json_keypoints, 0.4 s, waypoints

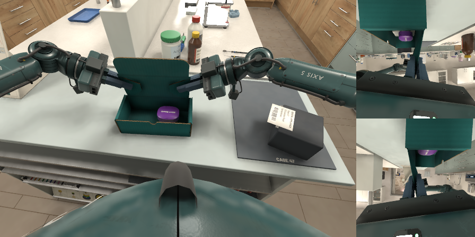R 496 -11 1034, 13 89 -44, -96 1 -26, 7. L 505 147 1037, 4 -90 -44, 96 -8 26, 6. Base. Head 0 50. Camera 106 0 1349, 64 0 -77, 0 -100 0
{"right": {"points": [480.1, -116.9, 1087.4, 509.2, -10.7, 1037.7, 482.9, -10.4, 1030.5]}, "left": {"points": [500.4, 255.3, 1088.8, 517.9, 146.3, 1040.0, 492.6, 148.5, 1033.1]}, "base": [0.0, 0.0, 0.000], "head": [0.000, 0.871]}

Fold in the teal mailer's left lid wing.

{"right": {"points": [448.2, -111.6, 1076.2, 489.2, -6.6, 1033.1, 466.4, -6.8, 1019.1]}, "left": {"points": [470.2, 256.7, 1074.7, 498.0, 146.6, 1034.7, 480.7, 148.0, 1023.9]}, "base": [0.2, -0.4, 0.000], "head": [-0.005, 0.857]}
